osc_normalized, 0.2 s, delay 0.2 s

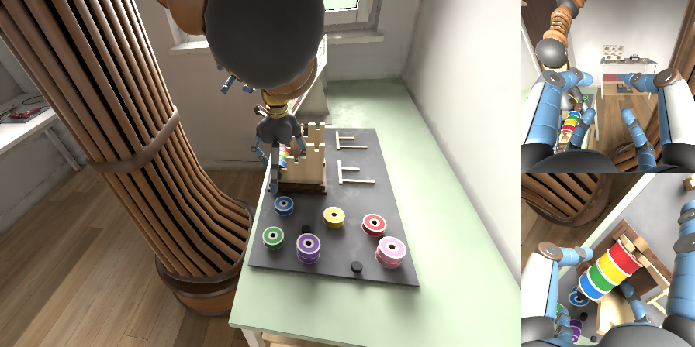R 395 -53 81, -1 2 -100, 100 -7 -1, 77, tips 0 -49 178, 138 0 165, 0 48 179, -138 0 165. L 244 106 307, -5 -100 0, -71 4 71, 80, tips 0 50 179, 50 0 179, 0 -49 179, -50 0 179. Base. Camera 470 -690 602, -17 73 -66, 99 13 -11

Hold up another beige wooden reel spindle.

[-0.002, -0.001, 0.026, 0.000, 0.000, 0.000, 0.19, 0.000, 0.000, 0.000, 0.010, 0.000, -0.006, 0.000, 0.000, 0.000, -0.014, 0.000, -0.013, 0.000, 0.000, 0.000, 0.000, 0.000, 0.000, 0.19, 0.000, 0.000, 0.000, 0.000, 0.000, 0.000, 0.000, 0.000, 0.000, 0.000, 0.000, 0.000, 0.000, 0.000, 0.000]
